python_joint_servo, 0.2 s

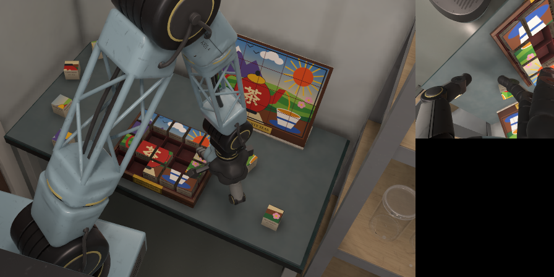R joints 36 23 3 140 1 9 -72, 439 -241 112, 13 -6 -99, 79 61 7, 57, tips 0 -41 176, 30 118 162, 0 39 179, -30 125 157. Torso joints 574. Base. Camera -281 -322 1242, 60 12 -79, 27 -96 6
arm.servo_j([0.629, 0.408, 0.053, 2.444, 0.023, 0.151, -1.263])
arm.gripper.move(0.057)
arm.move_thumb(0.000, -0.041, 0.176)
arm.move_index(0.030, 0.118, 0.162)
arm.move_middle(0.000, 0.039, 0.179)
arm.move_ring(-0.030, 0.125, 0.157)
torso.move(0.574)
base.move(0.000, 0.000, 0.000)

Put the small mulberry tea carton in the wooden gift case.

arm.servo_j([0.744, 0.427, 0.106, 2.403, 0.109, 0.200, -1.532])
arm.move_index(0.030, 0.123, 0.158)
